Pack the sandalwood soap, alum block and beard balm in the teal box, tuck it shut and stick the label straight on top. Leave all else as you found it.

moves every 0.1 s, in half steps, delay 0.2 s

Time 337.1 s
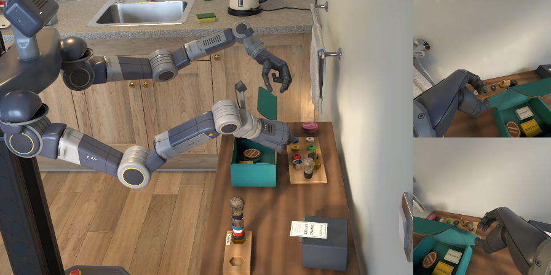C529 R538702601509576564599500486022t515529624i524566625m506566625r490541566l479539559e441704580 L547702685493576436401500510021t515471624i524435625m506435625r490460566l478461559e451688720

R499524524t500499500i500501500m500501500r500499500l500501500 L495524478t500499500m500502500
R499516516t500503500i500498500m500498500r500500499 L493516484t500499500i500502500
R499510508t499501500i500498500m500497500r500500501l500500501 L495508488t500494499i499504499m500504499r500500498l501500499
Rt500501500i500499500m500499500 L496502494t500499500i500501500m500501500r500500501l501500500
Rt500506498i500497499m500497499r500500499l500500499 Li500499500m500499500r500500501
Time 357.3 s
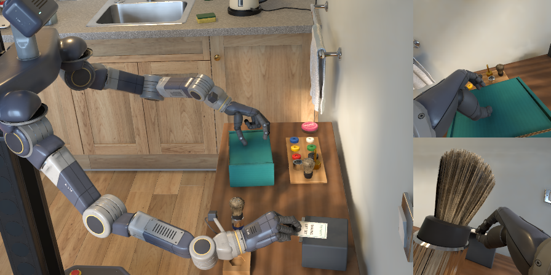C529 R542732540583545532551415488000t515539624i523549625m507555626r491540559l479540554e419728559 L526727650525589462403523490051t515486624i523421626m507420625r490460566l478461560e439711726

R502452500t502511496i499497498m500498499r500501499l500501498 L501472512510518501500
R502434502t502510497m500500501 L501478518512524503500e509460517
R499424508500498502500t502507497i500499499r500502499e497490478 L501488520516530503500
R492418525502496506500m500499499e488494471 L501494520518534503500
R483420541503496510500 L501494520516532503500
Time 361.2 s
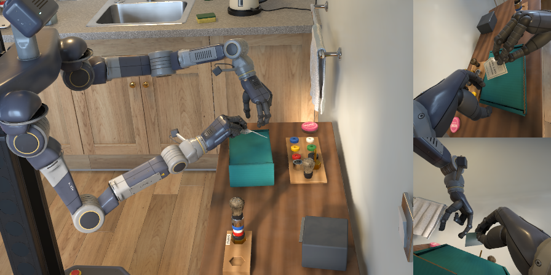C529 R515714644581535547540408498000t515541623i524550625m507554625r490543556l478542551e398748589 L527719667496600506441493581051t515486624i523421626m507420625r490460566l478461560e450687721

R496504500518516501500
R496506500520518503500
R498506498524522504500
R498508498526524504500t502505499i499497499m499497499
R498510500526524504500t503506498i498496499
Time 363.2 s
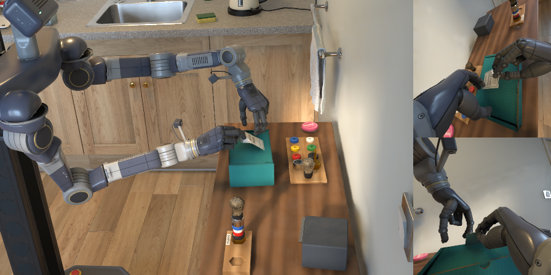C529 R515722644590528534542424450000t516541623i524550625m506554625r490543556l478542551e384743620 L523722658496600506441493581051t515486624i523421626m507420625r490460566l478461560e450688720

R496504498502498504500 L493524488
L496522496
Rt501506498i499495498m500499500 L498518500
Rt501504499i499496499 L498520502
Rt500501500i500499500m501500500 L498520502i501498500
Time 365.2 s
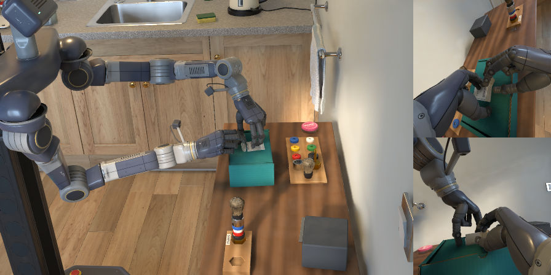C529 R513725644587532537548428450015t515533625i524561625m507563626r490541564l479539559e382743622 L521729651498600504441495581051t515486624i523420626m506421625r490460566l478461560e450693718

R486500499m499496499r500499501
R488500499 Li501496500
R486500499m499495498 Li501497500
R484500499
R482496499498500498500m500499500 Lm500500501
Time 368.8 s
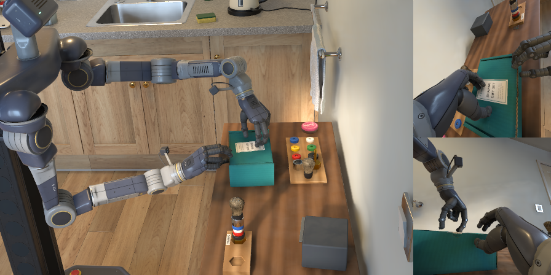C529 R502732632594522526531412464025t515527625i524566625m506566625r490540566l479539560e374751601 L524728652497600505441494581051t515486624i524421625m506420625r490460566l478461560e451691716

L464504502m501501500
L464504502
Rt499501499 L466504500
L470504500m500500501
L472504500
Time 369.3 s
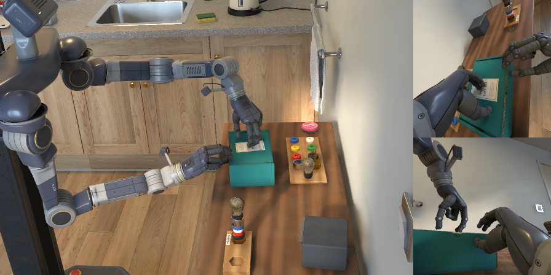C529 R503732631594522526531412464024t515527625i524566625m506566625r490540566l479539560e374751602 L518729652497600505441494581051t515486624i524421625m506421625r490460566l478461560e449693721

L474504502
Rt500501500 L474504502
L472504502
L472504500
Rt499501501 L474504500m501499500e495500510
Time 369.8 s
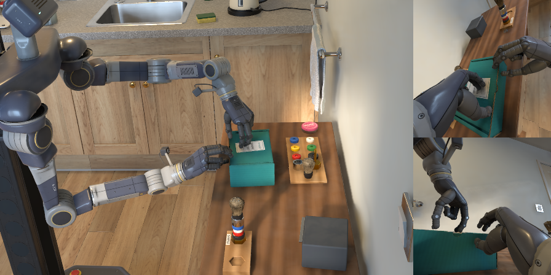C529 R503732632594522526531412464024t515527624i524566625m506566625r490540566l479539560e374751602 L511729653497600505441494581050t515486624i524421625m506421625r490460566l478461560e446695726

L480504499e497498508
L484504499
Rt500501500 Lm500499501
L494502500
hold
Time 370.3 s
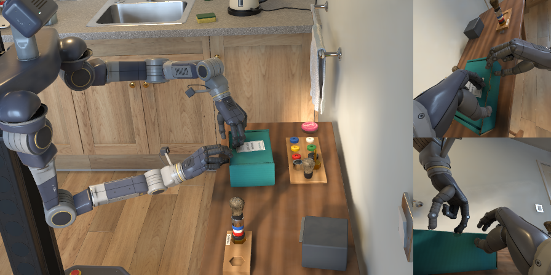C529 R503732632594522526531412464024t515527625i524566625m506566625r490540566l479539560e374751602 L506729653497600505441494581051t515486624i524421625m507421625r490460566l478461560e444696728

hold
R492498499t500497499i500504500m500503500 L496494500t500504500i500495500m500495501
R482494495t500487499i500512500m500512500 L494482502t500513500i500487500m500485500
R465486490t500481500i500517500m500517500 L491464513t500514500i500486500m500483499
R451480483t500486500 L482450527m500491499
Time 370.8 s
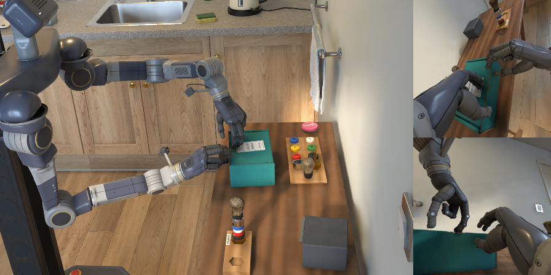C529 R502732631594522526531412464028t515526624i524569625m506569625r490540566l479539560e374751601 L505728653496600505441494581057t515488624i524418625m506417626r490460566l478461560e444696729

R448468467500500500500 L471442546m500499500
R453458453 L464442558e473480544
R461454446 L464448564e469478546
R469456448 L468454560e470482540
R478466461 L475466544
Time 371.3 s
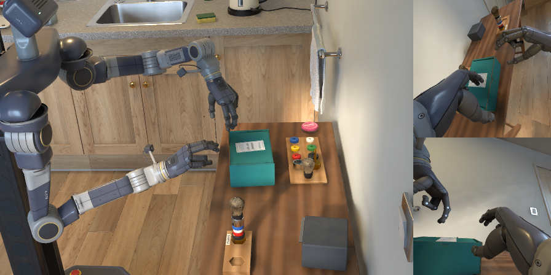C529 R491726625594522526531412464059t515510624i524584625m506584625r490540566l479539560e367752587 L500716662497600505441494581081t515501624i524406625m506405625r490460566l478461560e441691736

R484478475 L484478527
R491490487 L491490513
hold
hold
hold
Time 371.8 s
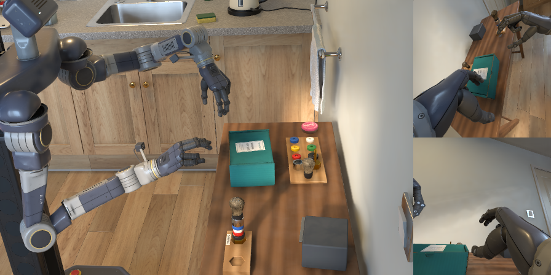C529 R486718616594522526531412464060t515509624i524584625m506584625r490540566l479539560e364751575 L494708673496600505441494581081t515501624i524406625m506406625r490460566l478461560e435689743

R498498500
hold
hold
hold
hold
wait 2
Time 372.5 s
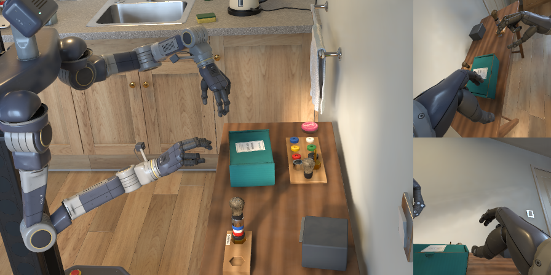C529 R486718616594522526531412464060t515509624i524584625m506584625r490540566l479539560e364752575 L494708673496600505441493581081t515501624i524406625m506406625r490460566l478461560e435689743

hold
hold
hold
hold
hold
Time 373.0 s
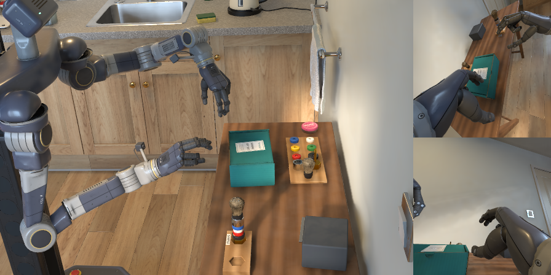C529 R486718616594522526531412464060t515509624i524584625m506584625r490540566l479539560e364752575 L494708673496600506441493581081t515501624i524406625m506406625r490460566l478461560e435689743

done
